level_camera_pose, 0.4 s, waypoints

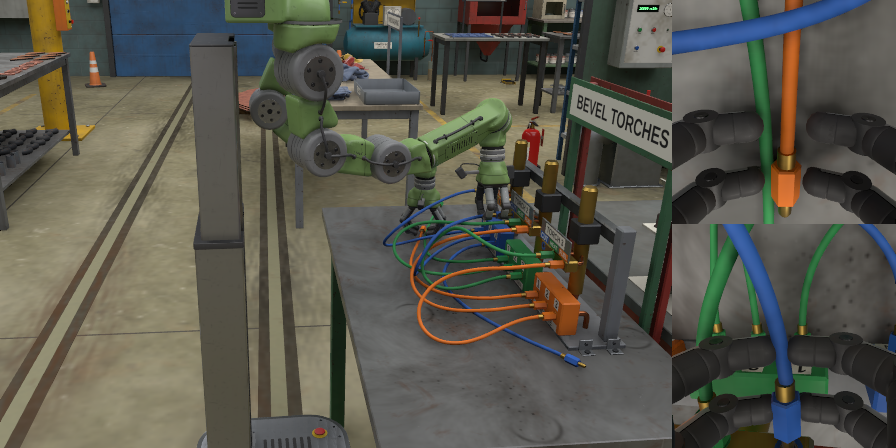R 393 586 1573, 5 99 -15, -7 16 99, 3, tips 19 -11 129, 18 9 129, -18 13 129, -18 -12 128. L 262 735 1851, 2 100 4, -97 1 25, 22, tips 18 19 131, 18 -19 129, -18 -19 131, -18 19 131. Base. Camera 738, 0 36 93, 100 -1 0
R598647643505599485493516599003t500500500i500500500m500500500r500500500 L565684713502600504403501525022t500500500i500500500m500500500r500500500 B500500500

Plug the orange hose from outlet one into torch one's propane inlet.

R600646643505599485493515599000t500515491i500478483m500478486r500521487 L565686713502600504403500525023t500501501i500499502m500499500r500501499
